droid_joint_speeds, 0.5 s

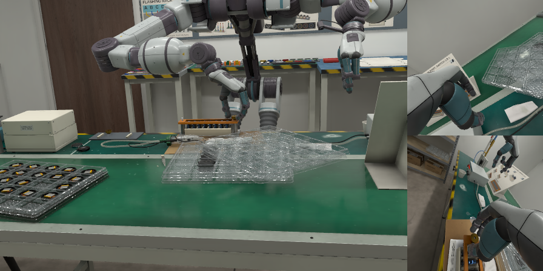R joints 90 38 -87 126 55 -56 16, 498 79 86, 1 -1 -100, 27 96 -1, 29, tips 22 33 153, 35 82 154, 9 83 154. L joints 64 95 -48 127 55 -54 57, 580 480 208, 1 0 -100, -98 -17 -1, 30, tips 22 -23 153, 22 -93 155, 9 -54 92. Torso joints 440. Base. Camera 1962 519 441, -90 -35 -27, -34 94 -6

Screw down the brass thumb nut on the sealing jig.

[0.18, -0.18, -0.07, -0.41, 1.25, -0.18, -1.99, 0.74, 0.000, 0.000, 0.000, -0.002, 0.001, 0.000, 0.000, 0.000, 0.000, 0.00, 0.00, 0.00, 0.00, 0.00, 0.00, 0.00, 0.75, 0.000, 0.000, 0.000, 0.000, 0.000, 0.000, 0.000, 0.000, 0.000, 0.000, 0.000, 0.000, 0.000]
